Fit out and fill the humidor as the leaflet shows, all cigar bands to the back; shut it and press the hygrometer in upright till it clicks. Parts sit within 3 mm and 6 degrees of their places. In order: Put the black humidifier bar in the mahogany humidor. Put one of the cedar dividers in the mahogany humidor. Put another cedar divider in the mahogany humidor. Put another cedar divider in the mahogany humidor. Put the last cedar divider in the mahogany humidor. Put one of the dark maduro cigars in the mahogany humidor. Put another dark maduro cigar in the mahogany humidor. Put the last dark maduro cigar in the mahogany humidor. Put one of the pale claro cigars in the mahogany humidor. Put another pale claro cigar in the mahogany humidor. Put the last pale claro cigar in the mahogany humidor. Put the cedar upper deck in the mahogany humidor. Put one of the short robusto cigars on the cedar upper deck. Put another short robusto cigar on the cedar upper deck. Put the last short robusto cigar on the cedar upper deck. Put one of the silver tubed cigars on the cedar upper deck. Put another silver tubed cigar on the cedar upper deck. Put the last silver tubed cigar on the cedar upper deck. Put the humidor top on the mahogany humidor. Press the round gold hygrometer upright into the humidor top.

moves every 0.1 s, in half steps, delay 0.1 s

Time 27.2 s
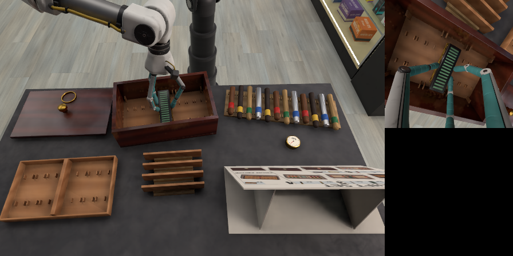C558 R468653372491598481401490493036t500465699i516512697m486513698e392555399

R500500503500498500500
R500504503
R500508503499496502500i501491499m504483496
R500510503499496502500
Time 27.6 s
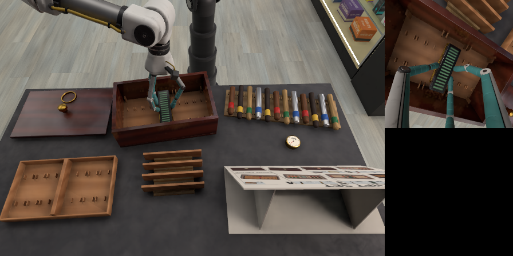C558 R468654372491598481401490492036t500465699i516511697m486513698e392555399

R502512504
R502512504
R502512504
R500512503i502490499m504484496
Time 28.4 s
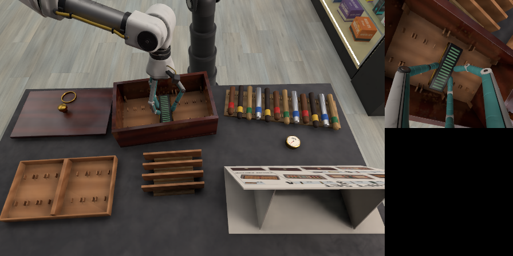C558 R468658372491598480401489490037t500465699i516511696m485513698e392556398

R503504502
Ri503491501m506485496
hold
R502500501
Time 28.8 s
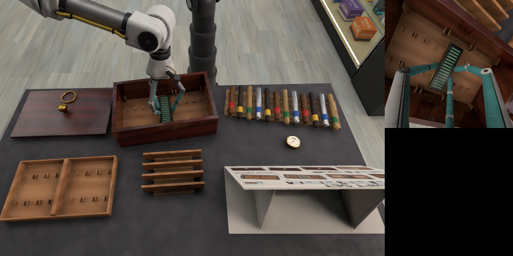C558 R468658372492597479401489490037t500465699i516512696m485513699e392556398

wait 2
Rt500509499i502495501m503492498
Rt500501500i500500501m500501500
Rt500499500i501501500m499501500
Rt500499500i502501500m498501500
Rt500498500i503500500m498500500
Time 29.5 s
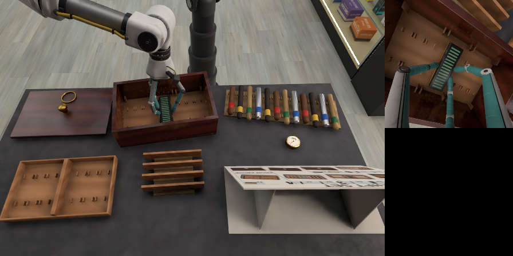C558 R468659372492598479401489490040t500463700i516513696m484515699e392556398

Rt500498500i504500501m497500500
Rt500492499i515506502m486505500
Rt500494500i519507503m484506501
Rt500497500m487504500
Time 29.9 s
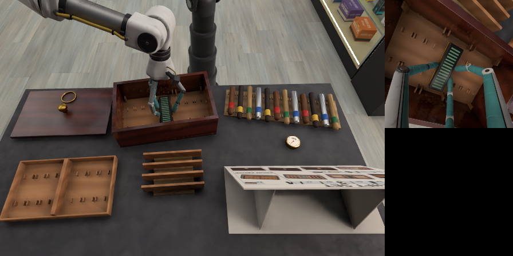C558 R468659372492598480401490490049t500460699i521515697m479516699e392556398

Rt500502500i505502501m494501500
Rt500504500m498500500
Rt500504500
hold
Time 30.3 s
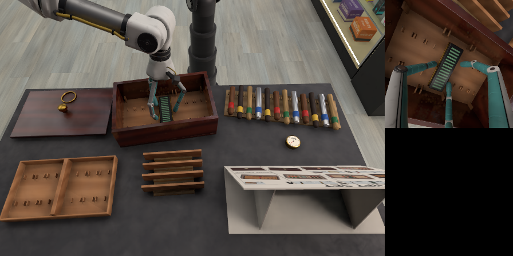C558 R468659372492598480401490490068t500458699i535520699m466520699e392556398

hold
hold
R502482504
R502462504500502500500t500502500i498499500m501499500
R500434503503512500500t500504500i495497500m505497500
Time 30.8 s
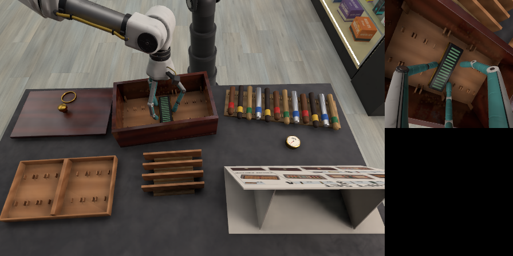C558 R468658372492598480401490490067t500460699i534520699m466520699e392556398

R500416503503526500500t500502500i499499500m502499500
R504404498505544496500t500501500i499499500m501499500
R505404493506558495500t500506499i493496499m507496499
R509414477507568493500t500502500i498499500m502499500
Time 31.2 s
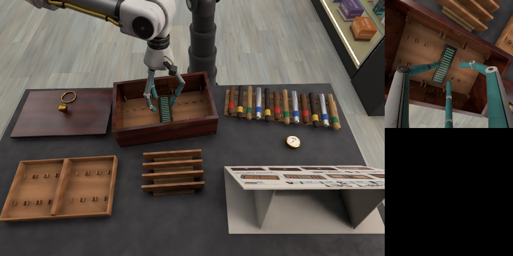C558 R469644372490598483401491506060t500463699i532518699m469518699e391553399

R511430459507574493500t500505500i496498500m504498500
R517454437507574493500t500504501i497498501m503499501
R524474417506574492500m504498500
R526490403506572492500t500505500i496498500m504497500e538522456
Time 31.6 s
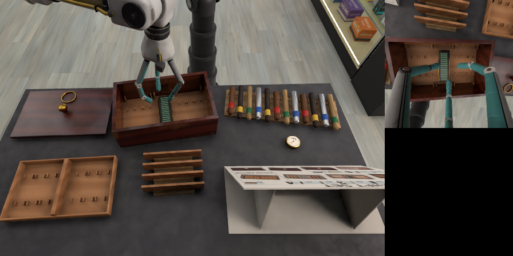C558 R470634364489599492411494546047t500470700i526515699m474515700e394555395

R526498396503572492500t500506500i496497500m504497500
R526500396501572491500t500502500i498499500m502499500
R525502398499572492500t500506498i492495498m507496498
R523510404500574490500t500503500i498499500m502499500
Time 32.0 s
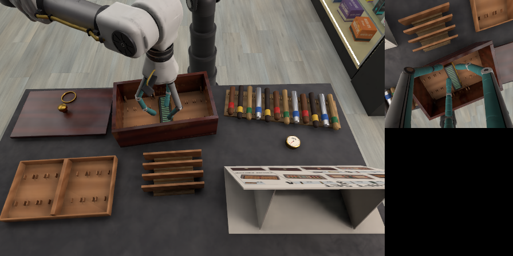C558 R474633350492600498433496574038t500475700i522513699m478513699e400558389

R521520414498574489500t500502500m502499500
R516548435497570491500t500505499i494497499m506496499
R511572456496562492500t500501500i499499500m501499500
R505576479496548495500t500506499i492496498m507496498
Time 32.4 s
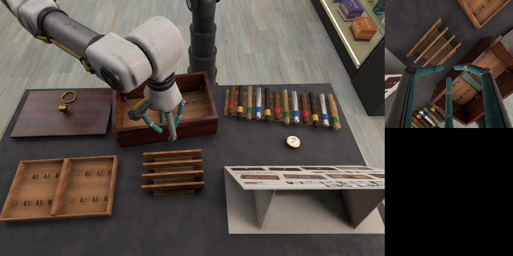C558 R478637334498600501470498595030t500479699i519511699m482510699e406562384

R502562494496534495500t500498501i503501501m497502501
R502536501
R499516504498508499500
hold
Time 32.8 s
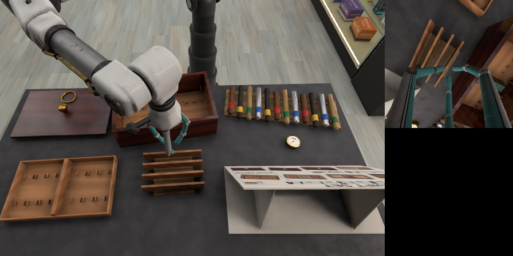C558 R479648331500600500493500600026t500480699i517509699m483510699e407565384

R502498504
hold
hold
R502504501
R502514501
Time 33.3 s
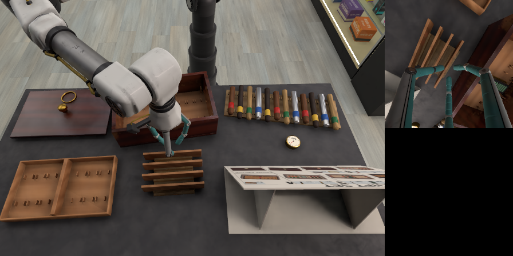C558 R479649331500600500494500600029t500479699i518510699m482510699e407565384

R502528501499502502500
R502536501
R502534504
R500524503
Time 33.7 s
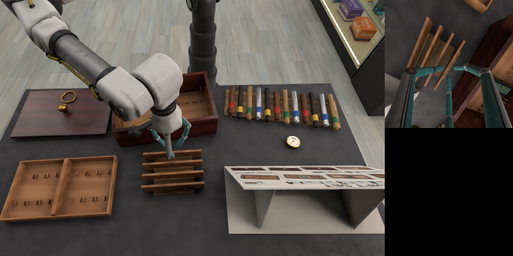C558 R479653331500600500495500600029t500479699i518510699m482510699e408567383

R500512503
hold
hold
Rt500502500i498499500m502499500
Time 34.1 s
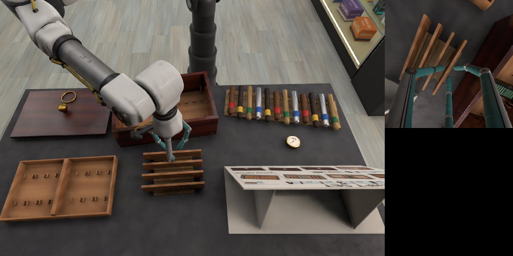C558 R479657331500600499495501600029t500479699i518510699m482510699e408568383

Rt500504500i496498500m504498500
Rt500504500
Rt500504500i496498500m504498500
Rt500504500i496498500m503498500
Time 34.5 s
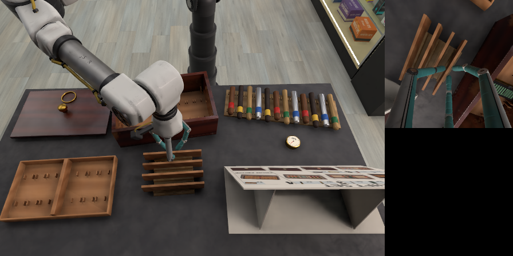C558 R479657331500600499495501600020t500484699i514508699m486508699e408568383

Rt500504500i496498500m503498500
Rt500504500i496498500m503498500
Rt500504500i496498500m503498500
Rt500504500i496498500m503498500
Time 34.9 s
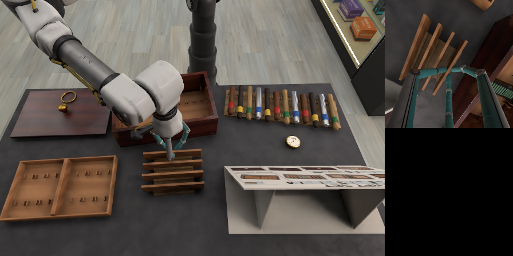C558 R479657331500600499495501600011t500488699i510506699m489506699e408568383

Rt500499500i501500500m504498500
hold
Rm504497500
Rm504497500
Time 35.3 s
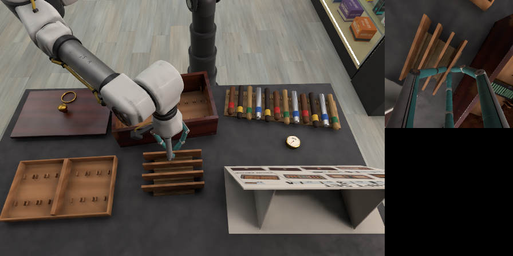C558 R479657331500600499495501600010t500487700i510506699m493505700e408568383

Rm504497500
Rt500502500i499500500m501499500
Rt500506498i494496498m506496497
Rt500510497i489493496m510493495
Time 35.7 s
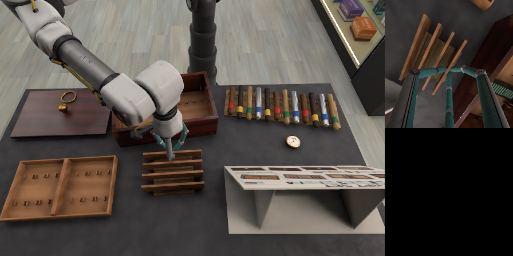C558 R479657331500600499495501600007t500487700i509505699m495504700e408568383

R502486504t500512495i487492494m513491493
R502468504t500511496i490494495m511491494
R500442503501510498500t500512496i490494496m511491494
R500418503505526496500t500511497i490493496m511491495
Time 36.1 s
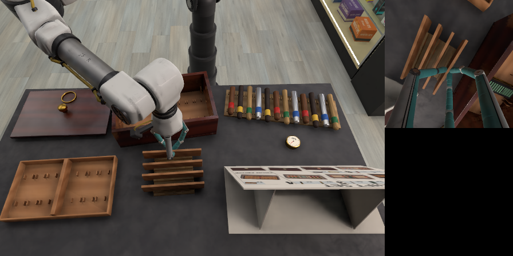C558 R479654331500600499495501600003t500489699i506504698m497504699e408567383

R500398503511544495500
R501384506515558493500
R507388522517568493500
R514404546516574491500
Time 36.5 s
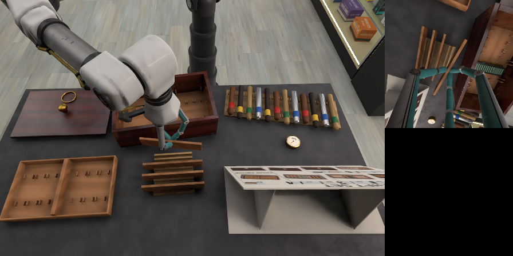C558 R480635332504600506525494597003t500489699i506504698m497504699e407563384

R525434576517574490500
R534462602515574489500
R541486619514572488500
R545498629510570485500
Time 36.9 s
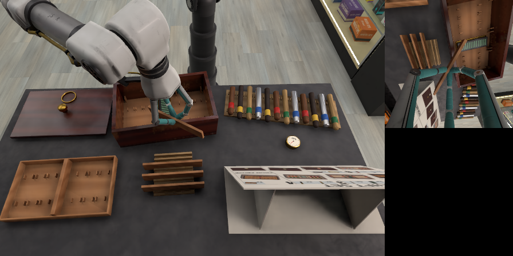C558 R484627344513599510558485580003t500489699i506504698m497504699e403560387

R543502630509568484500
R543502630508568481500
R538502617509560484500t500511496m510490495
R533500593506548487500
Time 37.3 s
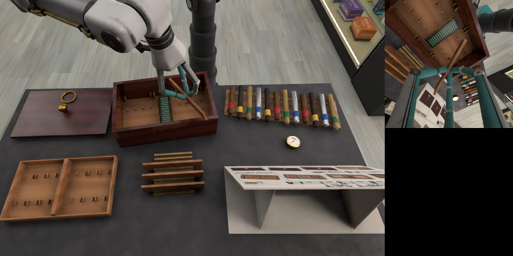C558 R493628367526596505585474547003t500489699i506504698m497504699e392553397

R523500562506532492500
R512500532
hold
hold
